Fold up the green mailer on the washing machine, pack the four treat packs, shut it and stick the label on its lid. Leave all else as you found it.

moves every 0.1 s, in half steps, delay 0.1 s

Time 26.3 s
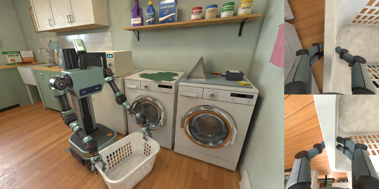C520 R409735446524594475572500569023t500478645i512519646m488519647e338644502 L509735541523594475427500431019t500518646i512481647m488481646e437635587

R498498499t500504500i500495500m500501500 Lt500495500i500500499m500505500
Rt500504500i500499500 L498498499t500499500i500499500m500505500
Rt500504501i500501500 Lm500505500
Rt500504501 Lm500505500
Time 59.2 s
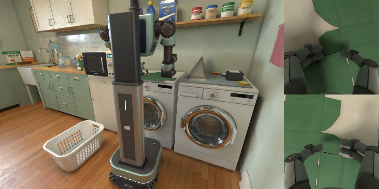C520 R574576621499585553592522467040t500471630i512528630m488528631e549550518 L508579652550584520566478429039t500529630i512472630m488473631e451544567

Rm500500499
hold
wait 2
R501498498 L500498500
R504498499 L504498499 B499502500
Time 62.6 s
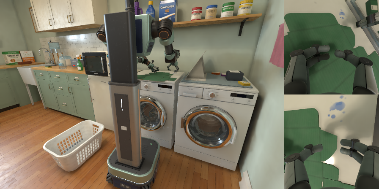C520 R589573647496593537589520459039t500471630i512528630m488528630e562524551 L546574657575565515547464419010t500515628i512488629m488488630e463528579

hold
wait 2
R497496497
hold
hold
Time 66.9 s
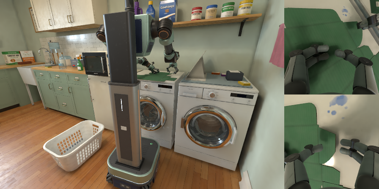C520 R587578647496593536589520458039t500471630i512528630m488527630e561523552 L546579658574565516548466419013t500516630i512486630m488486631e463526581

hold
R499500502
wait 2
Lm500492504
hold
R499506502 L498508493
R496518505 L496500492
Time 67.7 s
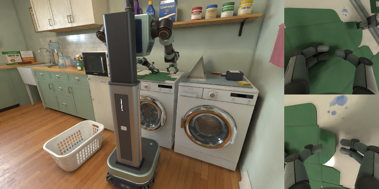C520 R587578647496593536589520459039t500471630i512528630m488527630e561523552 L546579658574565516548466419013t500516630i512486630m488486631e463526581

R496518505500498500500 L494488494
L493476496m500495501
R497498497 L487472483500502494500m500500499
L470482456501506492500m500505497
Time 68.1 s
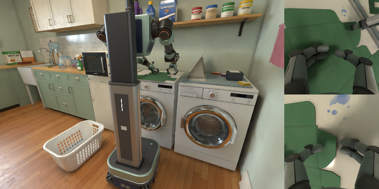C520 R587581649496593536589520459039t500471630i512528630m488527630e561522553 L546577657574565515547465419016t500516630i512486630m488479634e463528579

L451492431499512485500m500506497
L439496412496518473500
L434498402498518474500
L427496396502514482500
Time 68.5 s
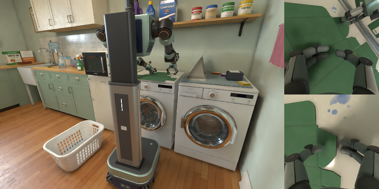C520 R587581648496593536589520459039t500471630i512528630m488527630e561522552 L537574644582556508536459416014t500516630i512486630m488484631e455540567

L433494398503508491500
L441494411504506495500
L453496425503506492500
L461498441501506492500
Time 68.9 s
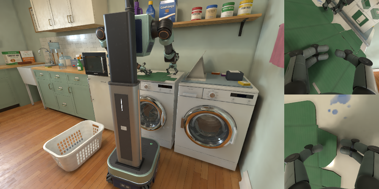C520 R587581649496593536589520459039t500471630i512528630m488527630e561522553 L523573623587549504527459413013t500516630i512486630m488485631e444550546

R493498502501500503500t500498500i500503500m500503500 L472504459500506494500
R482496504504498508500 L485514480
R474494508504496512500t500498500i500502500 L497520495
R472496509504496512500 L502520501
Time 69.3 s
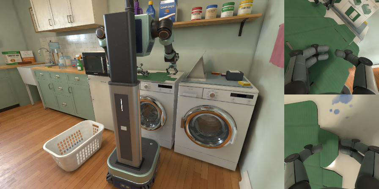C520 R585581649493593537589523460042t500470630i512530630m488529630e561522553 L517574614589545501522458412013t500516630i512486630m488485631e438552538

R465494511502498520500 L504518499
R451490513500500532500 L503516499
R455484508508498539500 L501516496
R470480501524492542500 L501516496
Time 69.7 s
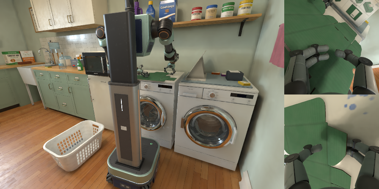C520 R577580652478590538585537462044t500469630i512531631m488530630e562518555 L517577615590545502522459412012t500516630i512486630m488487629e438552539

R484478492537490542500 Lm500496502
R487472489542490539500 Lm500495503
R478468484542488531500i500498500 Lm500494503
R467458479540488518500 Lm500494504
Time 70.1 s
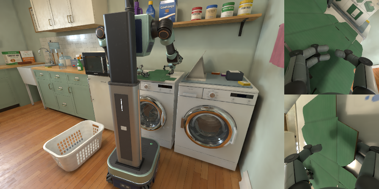C520 R571575652451568555571568479045t500469630i512532631m488531630e567524548 L517577615589545502522460411011t500516630i512486630m488489628e438552539

R462450468542484508500 Lm500493504
R465446461545474498500m500498500
R470452456544466489500i500497499 Lm500492505
R471460454543462485500m500496500
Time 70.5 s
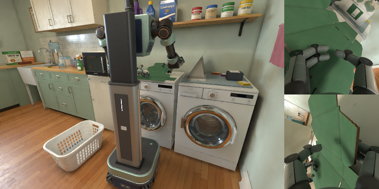C520 R565565646439545565567574512047t500469630i512532631m488533631e567535536 L517577615589545502523460411012t500516630i512486630m488488629e438552539

R473466453542460482500i500497499m500495499 Lm500492505
R474472451540460482500 Lm500492504
R473476447540458482500m500495499 Lm500492504
R474482445542458482500i500498500m500495500 Lm500491504
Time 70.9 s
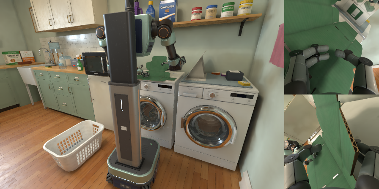C520 R560557635426535558566554552045t500469630i512530630m488532631e569538530 L517577615589545502523460411012t500516630i512486630m488487630e438552538

R475488443542462482500i500500501m500495500
R473494441544464483500i500501501m500495500
R474504439547468484500 Lm500490504
R471514435549474485500i500501500
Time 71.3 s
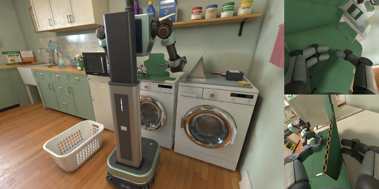C520 R554554623416529545552524582044t500469630i512529631m488530631e570540524 L517577615589545502523460411012t500516630i512486630m488487631e438552538

R471522435546480484500
R470532437544482483500 Lm500490504
R471538442542484482500 Lm500490504
R472544444539488484500m500499500 Lm500490504
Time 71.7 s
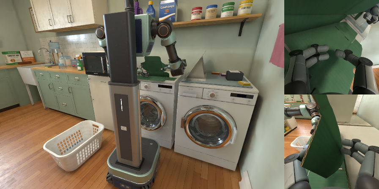C520 R548558609412525541538487591044t500469630i512530631m488529631e568545512 L517577614589545502523460411013t500516630i512486630m488487631e438552539

R477540456530492487500
R487526477513494494500
R494512492m500493499
Lm500489504
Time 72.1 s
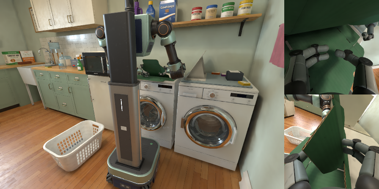C520 R544565600412524541530463588047t500469630i512531631m488534631e565548503 L517577614590544503522460411013t500516630i512486630m488486631e438552538

R497506501497500501500m500491498
hold
Rm500491498
R499498504491502503500m500490498
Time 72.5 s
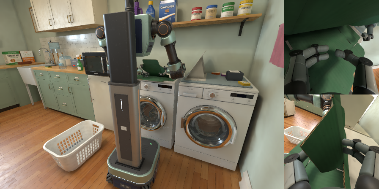C520 R544565600412524540530462588046t500469630i512531631m488533631e565548503 L517577614590544503522460411013t500516630i512486630m488486631e438552538

R507474523473512512500
R515452545457522522500
R523452558453530522500m500493498
R531464565453536522500m500497499
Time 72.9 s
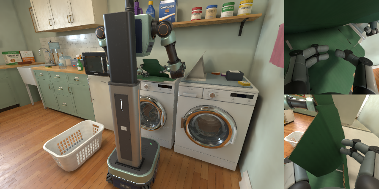C520 R546560604413524544539480590042t500469630i512531631m488526630e566547505 L517577614590545503522460411013t500516630i512486630m488486631e438552538

R537478567455540521500m500499500
R540488564458542520500m500501500 L499514497
R544498557461544516500m500502501 L495504496
R551504544466542512500m500504501 L493490496m500489504
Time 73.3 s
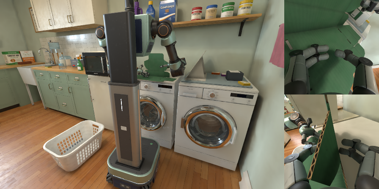C520 R554555619424528558564517575042t500469630i512531631m488525629e568545512 L517577614589545502522460411013t500516630i512486630m488486631e439552539

R560502503481524506500m500505501 L494468498
R564500458493508502500 L497452501503506497500m500495501
R559498429 L503464503523524495500m500506497
R537500422504500495500t500502500m500500501 L508488509542540493500m500508496
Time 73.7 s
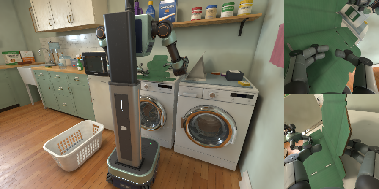C520 R567556621434535567575533557044t500469630i512531631m488529630e575543508 L517571615589545500521459411018t500516630i512486630m488476635e438552539

R484508429515494480500t500504499i500498499m500498500 L508500513551546492500m500508497
R433514442525488464500t500502500i500499500m500500501 L506502515551548492500
R409518444529484457500t500503499i500497499m500498499 L506502515552548494500
R404520441530484455500t500505499i500496499m500496499 L506500515552548494500
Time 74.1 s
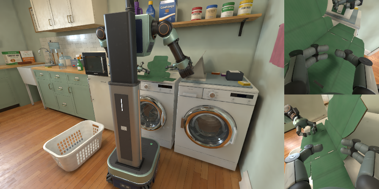C520 R565558605437537568576515563040t500471629i512530630m488529631e578543490 L519570617589542486488493401014t500516630i512486630m488484631e439550550

R405520437530484453500t500501500i500499500m500499499 L508498513553550492500
R409518438532484454500t500498501m500500501 L508500513553548492500
R406520439532484454500i500501501m500501501 L508500513552548494500
R406522441530484453500 L508500513552548494500
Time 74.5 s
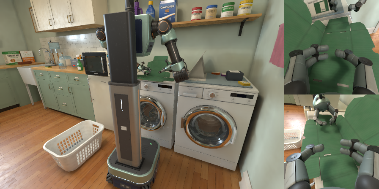C520 R545562593443543570567474570037t500473629i512528630m488527630e563547474 L521571620584546471454531417014t500516630i512486630m488485631e443546562

R410526447528484454500 L508498513552548494500
R414538454526486460500 L511498512553550492500
R437554479516492476500 L509498511552548494500
R456568500508494488500 L511500512552548494500
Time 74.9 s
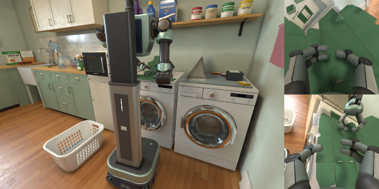C520 R526569581450545574545440566039t500471630i512528631m488528631e530547463 L523571623574556462433560457014t500516630i512486630m488485631e449540571

R473562510 L513500513553550492500
R484548509 L513500513553550492500
R492526506 L511498510553548492500
L508496507548544495500
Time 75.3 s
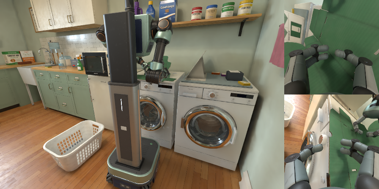C520 R519582583450545574540436565040t500471630i512528631m488528631e518546466 L525572626563567461430571509014t500516630i512486630m488485631e455534576

L503496503530526497500
hold
hold
L498498499500500500500
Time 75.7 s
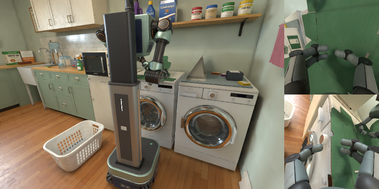C520 R519583583450545574540436565040t500471630i512528631m488528631e518546466 L526572627557575465436567539014t500516630i512486630m488485631e458533576

hold
hold
R501498496
hold
hold
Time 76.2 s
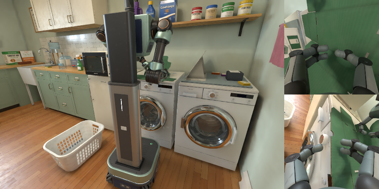C520 R519583583450545574540436565040t500471630i512528631m488528631e518546466 L526571627557575465436567539014t500516630i512486630m488485631e458533576

L499502497
R496498499500502500500 L499520497500502500500
R495498503 L497536497
R501498511500502500500 L497534497
